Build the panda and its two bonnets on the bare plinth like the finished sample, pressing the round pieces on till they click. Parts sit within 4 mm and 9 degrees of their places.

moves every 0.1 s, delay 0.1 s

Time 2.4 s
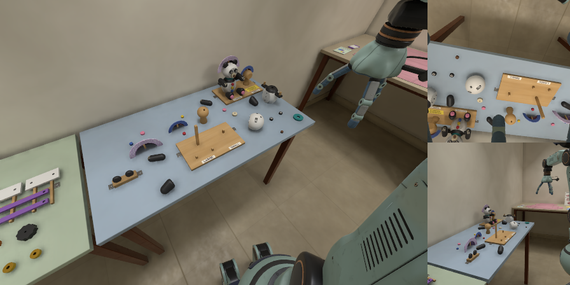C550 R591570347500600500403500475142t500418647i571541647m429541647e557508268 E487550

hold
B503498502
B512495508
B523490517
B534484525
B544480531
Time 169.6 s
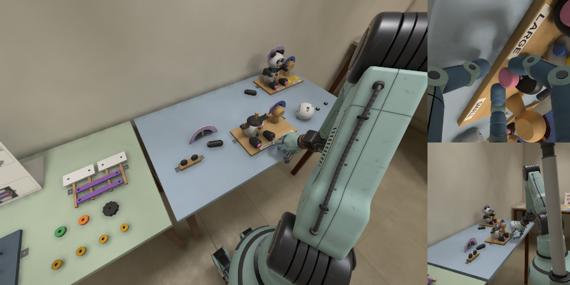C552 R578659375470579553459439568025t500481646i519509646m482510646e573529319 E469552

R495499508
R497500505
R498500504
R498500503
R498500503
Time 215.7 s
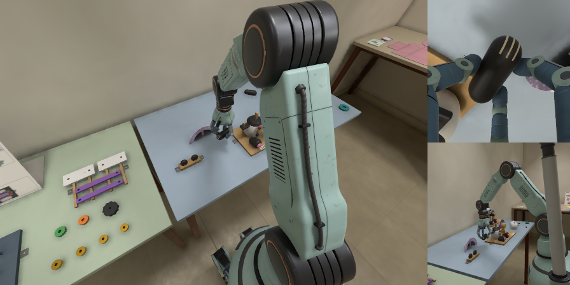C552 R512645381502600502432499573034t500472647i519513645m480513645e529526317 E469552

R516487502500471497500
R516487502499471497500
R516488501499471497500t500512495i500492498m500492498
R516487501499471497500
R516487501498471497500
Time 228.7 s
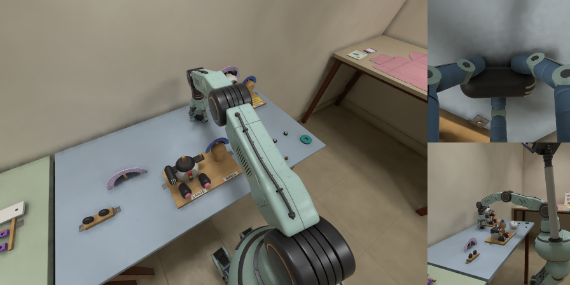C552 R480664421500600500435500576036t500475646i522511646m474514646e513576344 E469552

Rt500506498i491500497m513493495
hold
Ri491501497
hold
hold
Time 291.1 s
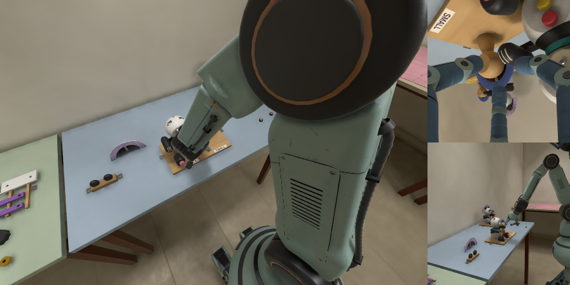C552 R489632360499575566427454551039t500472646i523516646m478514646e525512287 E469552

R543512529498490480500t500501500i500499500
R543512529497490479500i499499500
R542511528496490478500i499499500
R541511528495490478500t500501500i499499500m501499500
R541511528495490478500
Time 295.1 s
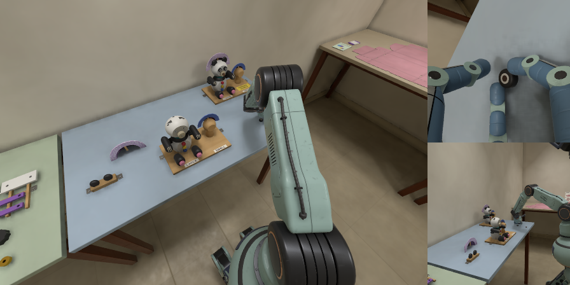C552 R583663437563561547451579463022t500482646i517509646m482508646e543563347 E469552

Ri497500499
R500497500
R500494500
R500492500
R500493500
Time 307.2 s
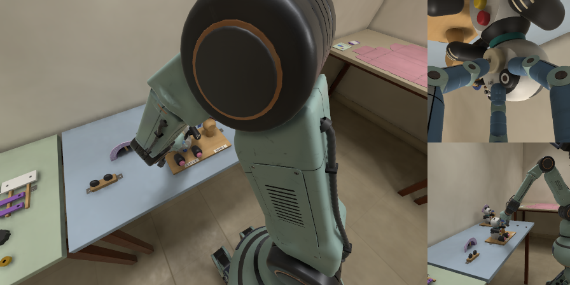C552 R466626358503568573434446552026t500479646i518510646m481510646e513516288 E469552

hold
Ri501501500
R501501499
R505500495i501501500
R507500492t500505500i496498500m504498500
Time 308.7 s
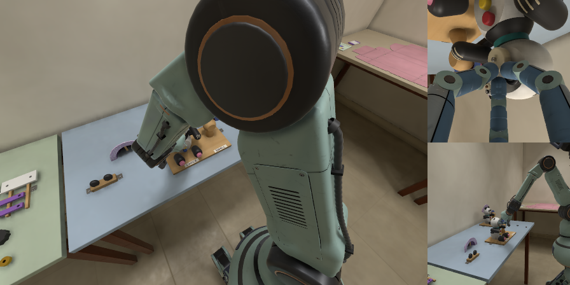C552 R467626357503568573434446552003t500492647i509505647m490506647e514515287 E469552

R499500501i496497499m505497500
R498500502t500504498i496497498m503498499
R498500504t500506497i494496496m505497497
R497500505
R496500507i493497497m505498497
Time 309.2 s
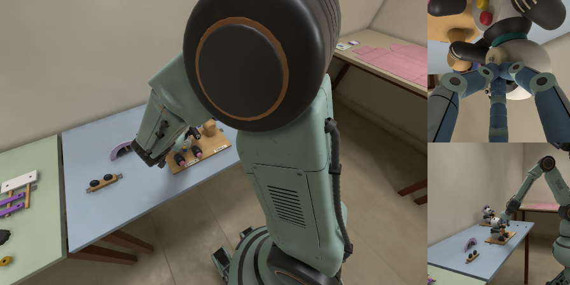C552 R466626358503568573434446552000t500493648i507503648m493504647e514516288 E469552

R495501509i493498497
R494501511
R494502513t500507496i493501497m505500498
R494502514i494503498
R494502514
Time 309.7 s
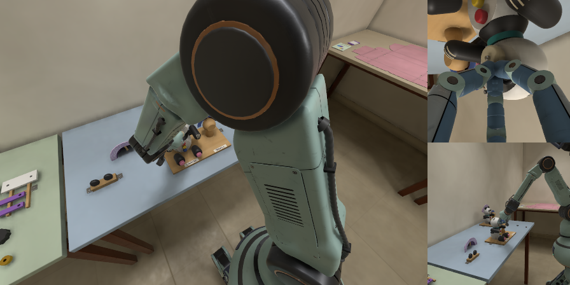C552 R464625360503568573433447552001t500489649i507497646m493498645e512517290 E469552

Ri494506499
Rt500510495
Ri494508499m504506500
Rt500510496i495508500
R496503510t500509496i495509500
R499503506m503507501
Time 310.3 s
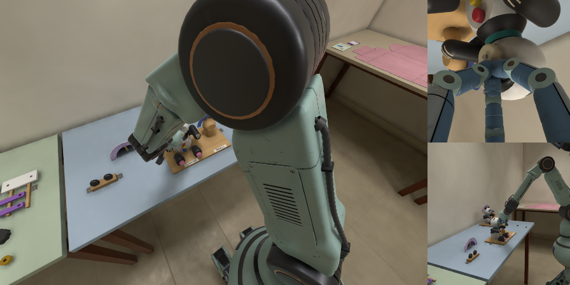C552 R464625360503568573433447552004t500487649i507494644m494496643e512517290 E469552

R501502502
R504502497
R507500491t500506497i497504500m502503500
R514496484t500498498i502507500m497505500
R523495482499499497500t500486500i512511501m489508501
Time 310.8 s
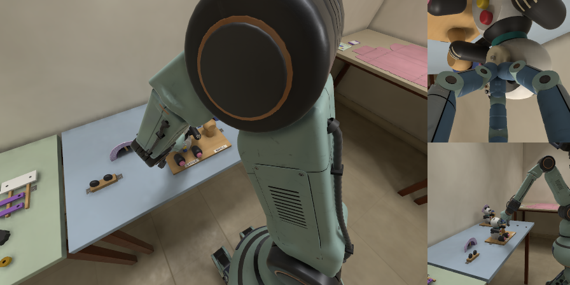C552 R467625356503568573433446552000t500491647i507502646m493503645e514516287 E469552

R534501498496498490500t500481500i517514501m484511501
R542509518493498484500i515510501
R544514528491498481500i508504501m492505501
R543516530490498481500i503501500
R542516531488497480500t500501500i500499500m499500500
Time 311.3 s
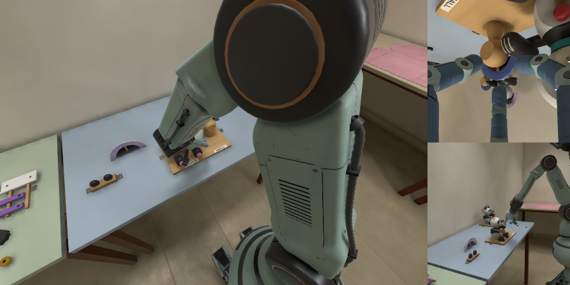C552 R488629362517573566421470553039t500472647i524515647m478514646e520514288 E469552

R541515531487497479500
R542516531486496479500
R542516531485496480500i499499500
R542516531484496480500
R541516531483495481500
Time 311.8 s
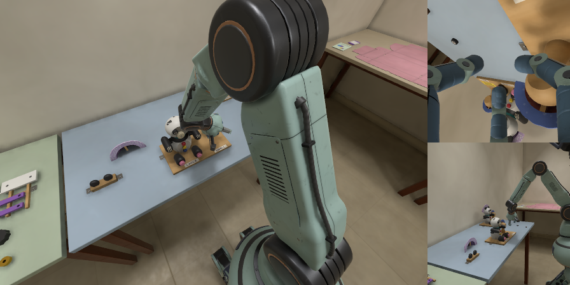C552 R511638379542576549414516549037t500473647i523514647m477513646e518521304 E469552

R541516531482495482500t500501500i499499500
R542516531481496483500
R542516531480496484500
R542516531480496485500
R542516531481497487500
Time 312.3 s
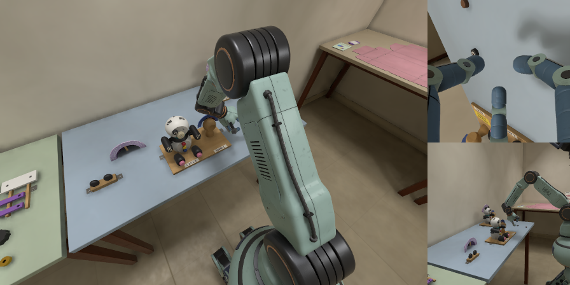C552 R534647396564572527423557529036t500474647i522513647m477513646e518536324 E469552

R542517531481497488500
R540516530482497490500
R537515528484497491500
R531512523487498493500
R523509517491499495500
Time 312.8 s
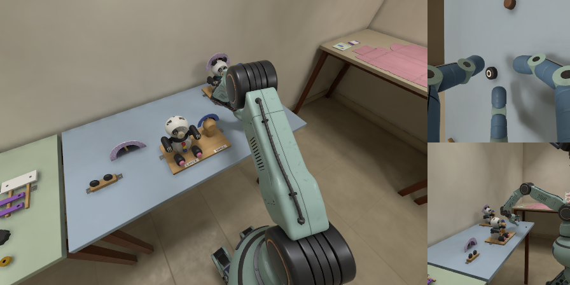C552 R556655412577564507436577503036t500474647i522513647m477513646e524558342 E469552

R512504509496499498500
R503501503
hold
hold
R505502507500500499500
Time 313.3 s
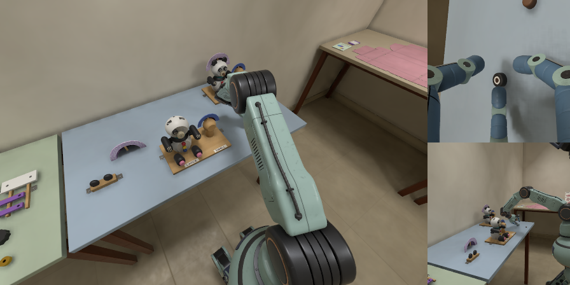C552 R561657416578562503438578497036t500474647i522513647m477513646e527566346 E469552

R511504515
R513507517
R512510515
R507512510
R502512504t500507500i495497500m504497500
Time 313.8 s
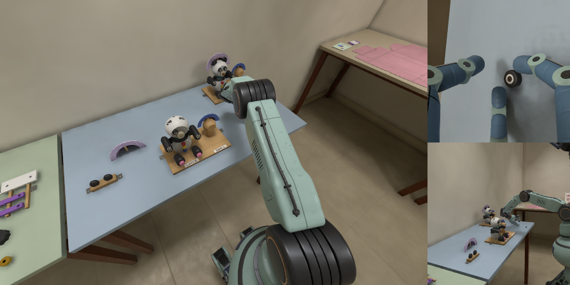C552 R566660423579561503439579497036t500474647i522513647m477513646e530574349 E469552

R500508500t500503500i499499500m501499500
R499504500t500503499i497498499m503498499
Rt500502499i497499499m504499499
hold
hold
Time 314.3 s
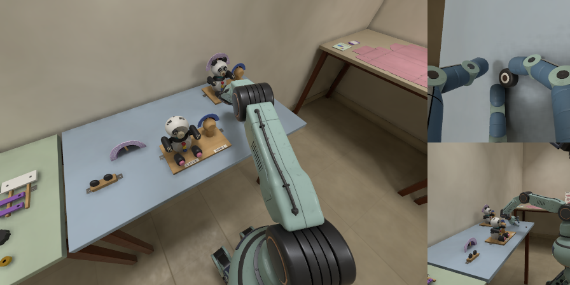C552 R566663424579561503439579497025t500479646i518509646m481509645e530578350 E469552

hold
Rt500501500
hold
R501497499i498500500
R501494499
R500492500
R499493501
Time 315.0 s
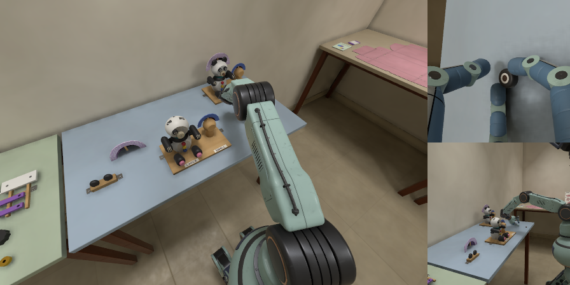C552 R566662424579561503439579497023t500481646i518509646m482509645e530577350 E469552

R500495501
R500498500
hold
hold
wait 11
R500498500
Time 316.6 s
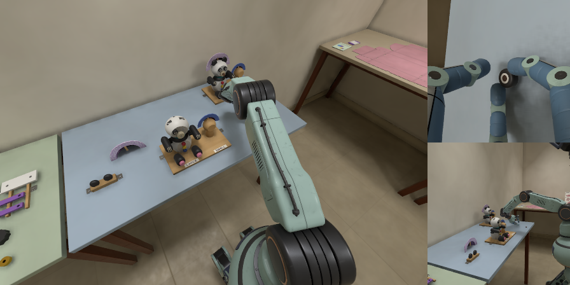C552 R566660424579561503439579497023t500481646i517509646m482510645e530575350 E469552

R500484500
R500469500
R500459500
R500456500
R500460500
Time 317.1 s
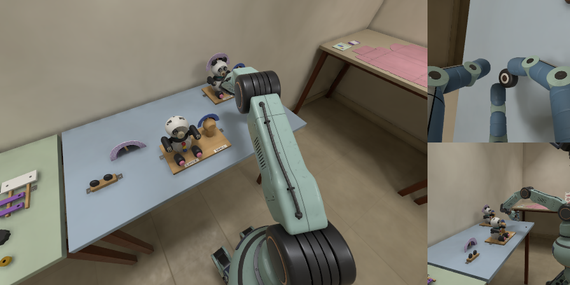C552 R566646424579561504439579497023t500481646i517509646m482510645e530567347 E469552

R500469500
R500483500
hold
hold
hold
hold
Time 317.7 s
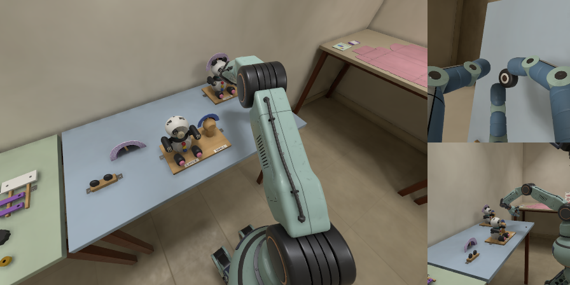C552 R566635424579561503439579497023t500481646i517509646m482510645e531560344 E469552

B500502500
B500507500
B500513500
B500520500
B500525500
B500530500
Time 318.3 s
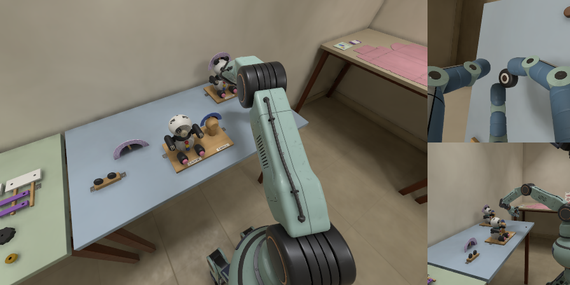C552 R566635424579561503439579497023t500481646i517509646m482510645e530560344 E469552

B500532500
B500534500
B500534500
B500532500
B500529500
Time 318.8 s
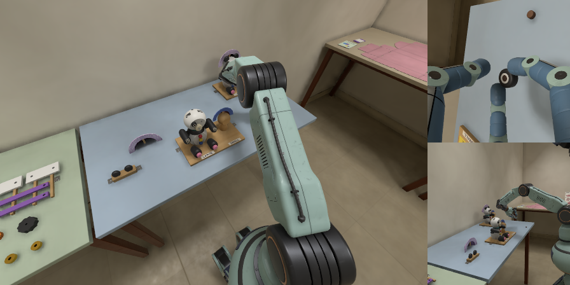C552 R566635424579561503439579497023t500481646i517509646m482510645e531560344 E469552

B500526500
R500500500 B500520500
B500514500
B500508500
hold
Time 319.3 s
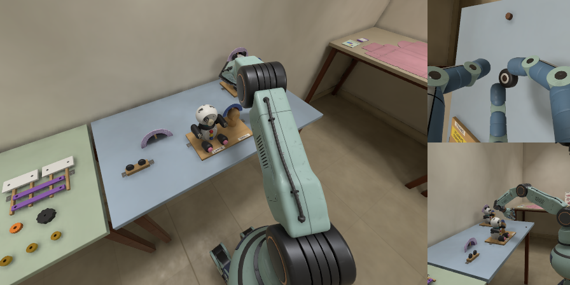C552 R566635424579561504439579497023t500481646i517509646m482510645e531560345 E469552

hold
hold
hold
hold
hold
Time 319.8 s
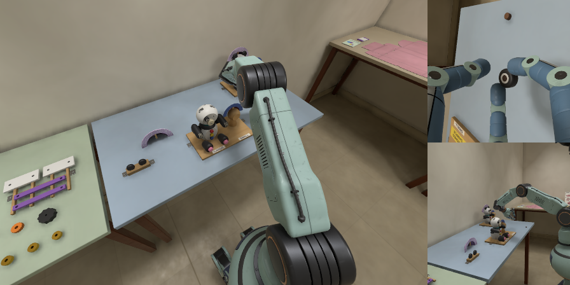C552 R566635424579561503439579497023t500481646i517509646m482510645e531560344 E469552

hold
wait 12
R490497491497503509500
R479494482494506519500
R475492478494509524500
R474493477494511527500
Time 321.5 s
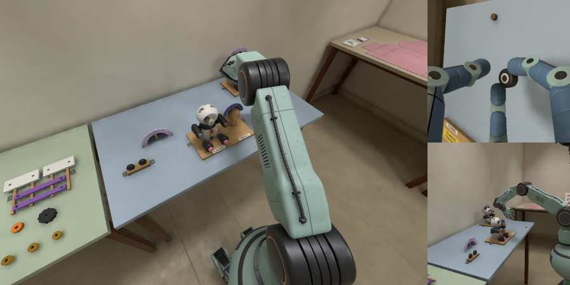C552 R561634420570571497429570497023t500481646i517509646m482510645e531556343 E469552

R475494478495511528500
R477494479496512528500
R478494480497514528500
R478494480498516527500
R479495479499517526500
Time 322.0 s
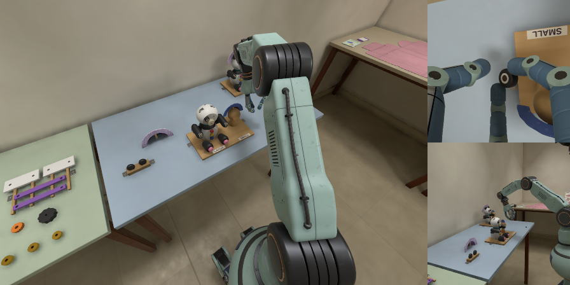C552 R547631407525595479405528511023t500481646i517509646m482510645e538546338 E469552

R479495479501518526500
R479495480502519524500
R479495479502520523500
R478496479503522522500
R478496479503523520500
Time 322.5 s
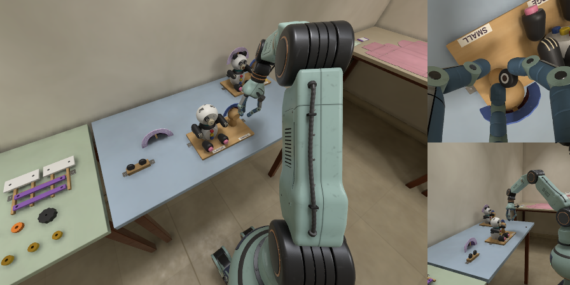C552 R534629395474595480411484543023t500481646i517509646m482510645e546534329 E469552

R478495478503524518500
R476495477504525517500
R475495476504526515500
R474495475503527513500
R471496476502527512500
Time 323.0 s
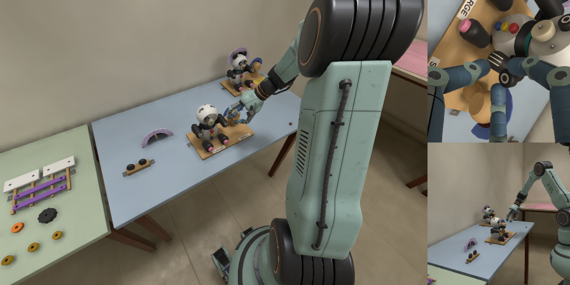C552 R520626384441581507449456574023t500481646i517509646m482510645e547521313 E469552

R470497478502526510500
R474501488501520506500
R479504498500512504500
R488504502500505502500
R496502501500502501500
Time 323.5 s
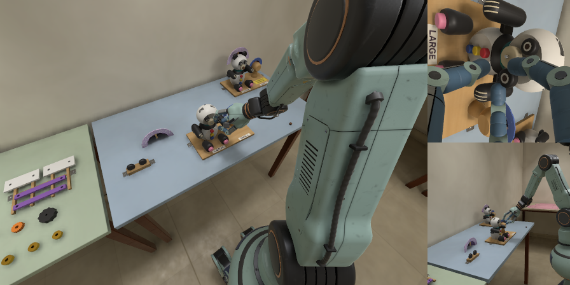C552 R507625376438571534489450586023t500481646i517509646m482510645e542514301 E469552

hold
R500499500
hold
hold
hold
hold
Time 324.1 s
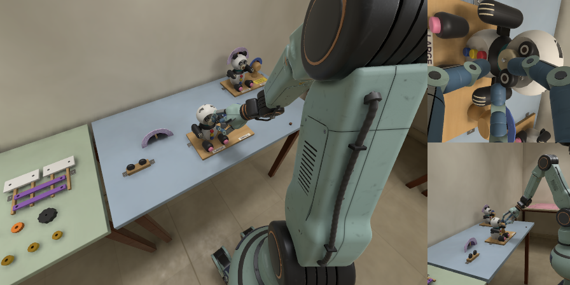C552 R505626376438570535491450586023t500481646i517509646m482510645e542514300 E469552

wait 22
R497500508
R494501515501501500500
R495501513
R498500507
R499500504
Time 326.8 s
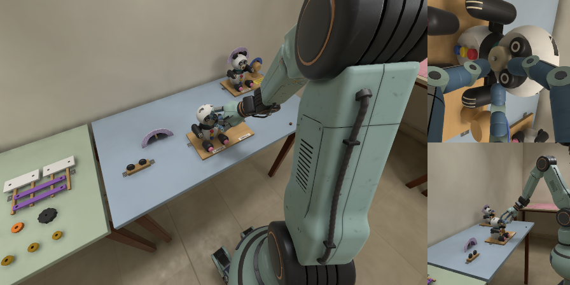C552 R504626380438570536491449586023t500481646i517509646m482510645e541515303 E469552

R498500503
R498500503
R499500502
hold
hold
hold
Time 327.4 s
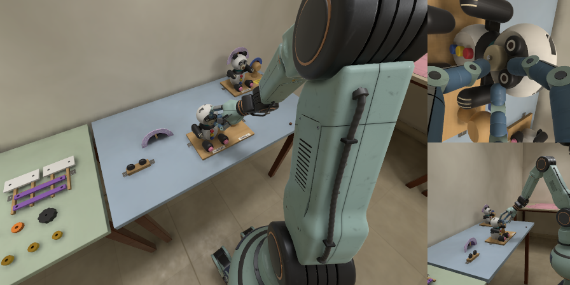C552 R503626382438570536491449585023t500481646i517509646m482509645e541516304 E469552

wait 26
Rt500498500i500501500m500501500
Rt500496501i503503501m498502501
Rt500495501m497503501
Ri503503501
Rt500498500i504503501
Ri504504501
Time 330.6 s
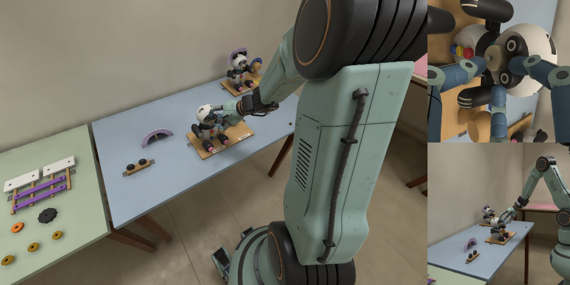C552 R503626382438570536491449585030t500476647i519510646m480512646e541516304 E469552

hold
R500500498
R503500493i503504501
R504500490t500505500i497499500m504498500
hold
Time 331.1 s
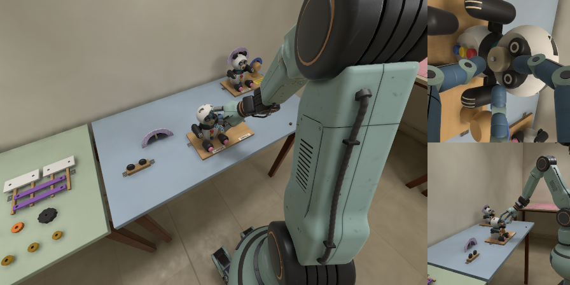C552 R504626380438570536491449585034t500476647i522514647m479512646e541515303 E469552

R501500499t500505500i495497500m504497500
R500500502t500505500i496497500m504497500
Rt500505500i496497500m504497500
R500500501t500505500i495497500m504498500
R500499502t500505500i495497500m504498500
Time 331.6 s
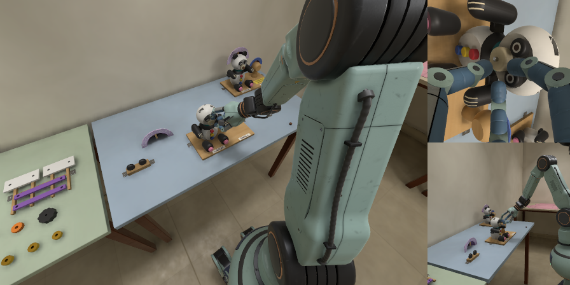C552 R504626379438570536491449585017t500485647i516509647m485508647e541515302 E469552

Rt500505500i495497500m504498500
R499500502t500505500i495497500m504497500
R499500502t500505500i495497500m505497500
Rt500505500i495497500m505497500
R500499501t500504500i495497500m505497500
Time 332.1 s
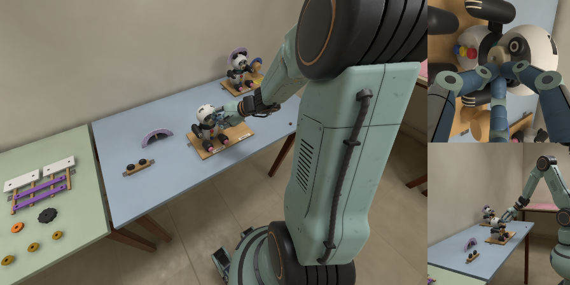C552 R504626380438570536491449585002t500492647i508505647m491505647e541515303 E469552

Rt500502499i497498499m502499499
R500500502t500506497i493496496m506497496
R499500503m506496496
R498500504
R498500505
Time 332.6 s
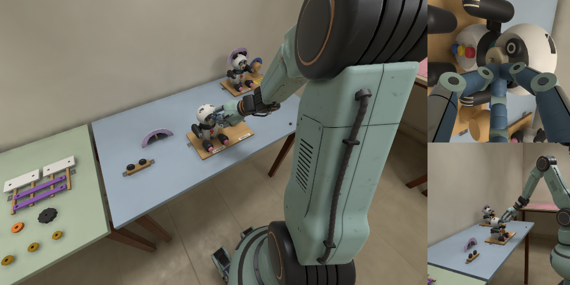C552 R503625381438570536491449585000t500493647i506504647m493504647e541515303 E469552

R497500506
R495501509
R494502511t500506497i495499498m506499498
R493502512
R492503512i495503499
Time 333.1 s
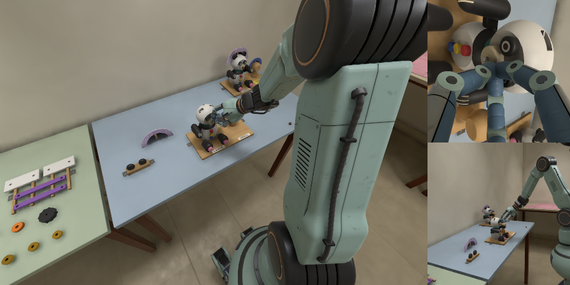C552 R503625384438570536491449585000t500490648i506499645m493499645e540516305 E469552

R491503512t500508496m505503499
hold
Rt500509496i496506500
Rt500509496i496507500m505506500
Ri496508500
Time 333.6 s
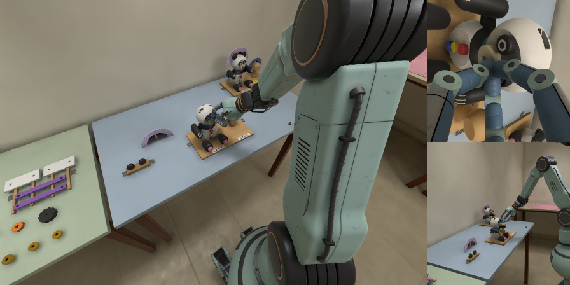C552 R502625385438570535491449586003t500487649i506495644m493496644e540516306 E469552

R492504507
R495504503t500508496i497508501
R498503498i497508501
R500503493
R503500486i497505500
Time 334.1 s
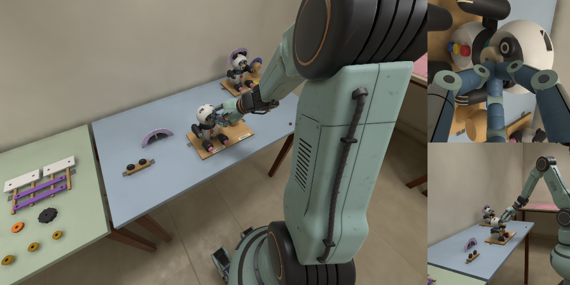C552 R503625383438570536491449585000t500490648i506500644m493500645e541516304 E469552

R506494477500498500500
R498493472499494499500m504500498
R476499474497486497500
R457506479495479495500
R449510483494475493500
